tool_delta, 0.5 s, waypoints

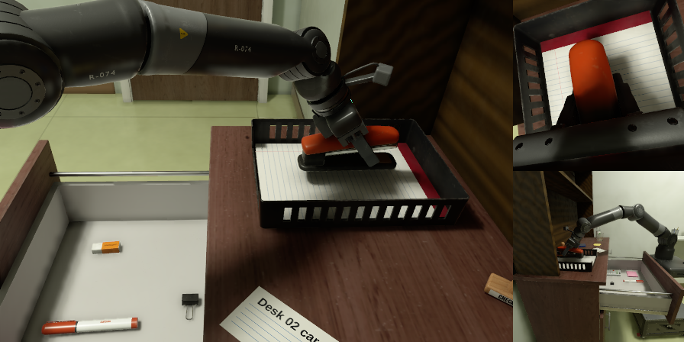R 214 422 634, 61 79 5, 8 0 -100, 42. Camera 720, 2 60 80, 100 -4 0

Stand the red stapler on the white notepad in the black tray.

R488500515500500500490
